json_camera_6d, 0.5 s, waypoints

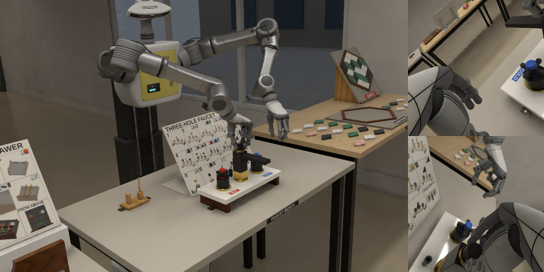R 137 37 1577, 5 95 31, 80 -22 56, 19, tips 15 31 134, 26 67 135, 5 65 135, -11 46 60. L 310 -1 1759, 5 95 30, -46 -24 85, 46, tips 14 -20 134, 26 -82 136, 7 -82 135, -11 -44 71. Base. Camera 717, -6 -95 -30
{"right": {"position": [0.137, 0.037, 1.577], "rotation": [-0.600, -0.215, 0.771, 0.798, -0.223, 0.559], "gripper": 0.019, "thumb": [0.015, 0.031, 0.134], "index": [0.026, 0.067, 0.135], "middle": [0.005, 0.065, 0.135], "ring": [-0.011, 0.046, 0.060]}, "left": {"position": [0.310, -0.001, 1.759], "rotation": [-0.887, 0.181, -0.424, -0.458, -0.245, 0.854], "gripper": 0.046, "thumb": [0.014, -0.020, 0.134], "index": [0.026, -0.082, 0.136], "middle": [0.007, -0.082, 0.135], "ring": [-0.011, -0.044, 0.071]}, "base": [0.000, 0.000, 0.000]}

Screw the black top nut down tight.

{"right": {"position": [0.139, 0.036, 1.577], "rotation": [-0.150, -0.292, 0.944, 0.987, -0.095, 0.127], "gripper": 0.005, "thumb": [0.019, 0.069, 0.117], "index": [0.022, 0.047, 0.127], "middle": [0.005, 0.048, 0.126], "ring": [-0.011, 0.046, 0.060]}, "left": {"position": [0.310, -0.001, 1.759], "rotation": [-0.887, 0.182, -0.424, -0.459, -0.245, 0.854], "gripper": 0.047, "thumb": [0.014, -0.019, 0.134], "index": [0.026, -0.082, 0.136], "middle": [0.007, -0.082, 0.135], "ring": [-0.011, -0.044, 0.071]}, "base": [0.000, 0.000, 0.000]}
